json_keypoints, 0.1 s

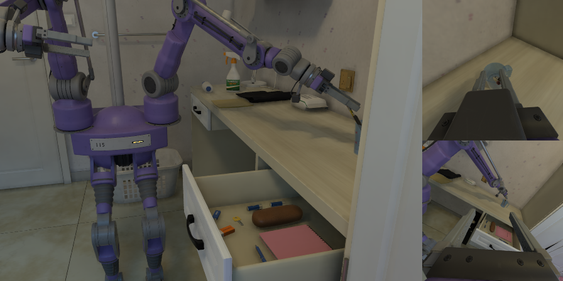R 423 -51 504, -13 97 -19, 91 20 36, 80. L 526 677 331, 52 69 -51, 80 -60 0, 30. Camera 1371 41 554, -92 23 -32, 24 97 -1
{"right": {"points": [438.9, -167.9, 527.5, 377.4, -61.0, 486.3, 468.6, -41.4, 522.2]}, "left": {"points": [463.6, 595.2, 392.1, 545.6, 662.4, 330.6, 505.6, 692.6, 330.6]}}

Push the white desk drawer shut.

{"right": {"points": [447.6, -161.8, 514.5, 386.1, -54.9, 473.3, 477.3, -35.3, 509.2]}, "left": {"points": [462.4, 594.5, 408.2, 544.4, 661.7, 346.6, 504.4, 691.8, 346.6]}}
